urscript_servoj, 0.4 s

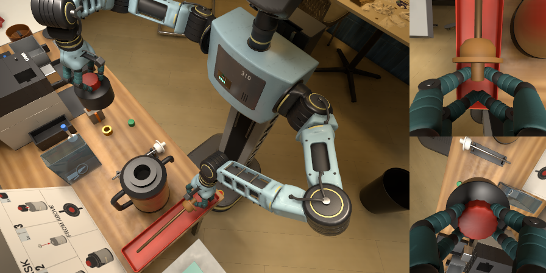R joints 110 52 -84 91 -76 113 -159, 475 -269 402, -1 -1 -100, 93 36 -1, 32, tips 19 -24 130, 19 24 130, -19 25 130, -19 -25 130. L joints 102 46 -125 128 -116 64 -1, 396 155 107, 24 1 -97, 1 -100 -1, 10, tips 19 13 130, 19 -14 130, -19 -4 128, -19 5 128. Torso joints 705. Base. Camera 587 303 976, -38 -32 -87, -74 66 8
servoj([1.9277, 0.9038, -1.4584, 1.5825, -1.3329, 1.9655, -2.7773]) # right
rq_move(183) # right
set_thumb([0.019, -0.024, 0.130]) # right
set_index([0.019, 0.024, 0.130]) # right
set_middle([-0.019, 0.025, 0.130]) # right
set_ring([-0.019, -0.025, 0.130]) # right
servoj([1.7726, 0.8098, -2.1847, 2.2414, -2.0332, 1.1084, -0.0092]) # left
rq_move(231) # left
set_thumb([0.019, 0.013, 0.130]) # left
set_index([0.019, -0.014, 0.130]) # left
set_middle([-0.019, -0.004, 0.128]) # left
set_ring([-0.019, 0.005, 0.128]) # left
set_torso([0.705])
set_base([0.000, 0.000, 0.0000])

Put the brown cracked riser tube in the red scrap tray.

servoj([1.9286, 0.9031, -1.4580, 1.5817, -1.3325, 1.9666, -2.7772]) # right
rq_move(218) # right
set_thumb([0.017, 0.001, 0.121]) # right
set_index([0.024, -0.016, 0.107]) # right
set_middle([-0.014, -0.015, 0.107]) # right
set_ring([-0.014, 0.016, 0.106]) # right
servoj([1.7347, 0.7940, -2.1998, 2.2211, -2.0789, 1.0882, 0.0077]) # left
rq_move(255) # left
set_thumb([0.018, -0.012, 0.117]) # left
set_index([0.019, 0.025, 0.102]) # left
set_middle([-0.019, 0.025, 0.105]) # left
set_ring([-0.019, -0.025, 0.105]) # left
